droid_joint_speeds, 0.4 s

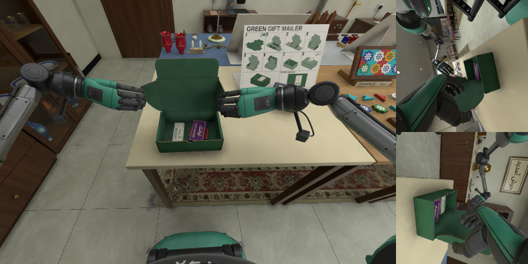R joints 27 60 -22 121 98 -48 -101, 494 -131 968, 76 32 -56, -37 93 3, 47, tips 15 16 125, 21 78 126, 4 77 125, -13 78 121, -27 81 109. L joints 38 46 -16 94 108 -77 -129, 546 184 965, 67 -52 -53, 61 79 0, 47, tips 15 -16 124, 21 -78 125, 4 -78 125, -12 -79 122, -27 -81 109. Torso joints 236. Base. Head -3 43. Camera 139 -4 1282, 63 -4 -77, -5 -100 1

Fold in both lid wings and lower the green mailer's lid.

[0.30, -0.33, -0.31, -0.21, -0.61, 0.14, 0.31, 0.51, 0.000, 0.000, 0.000, 0.000, 0.000, 0.000, 0.000, 0.000, 0.000, 0.000, 0.000, 0.000, 0.000, 0.000, 0.000, 0.38, -0.34, -0.24, -0.47, -0.05, -0.23, -0.28, 0.51, 0.000, 0.000, 0.000, 0.000, 0.000, 0.000, 0.000, 0.000, 0.000, 0.000, 0.000, 0.000, 0.000, 0.000, 0.000, 0.000, 0.000, 0.000, 0.000, 0.00, 0.00]
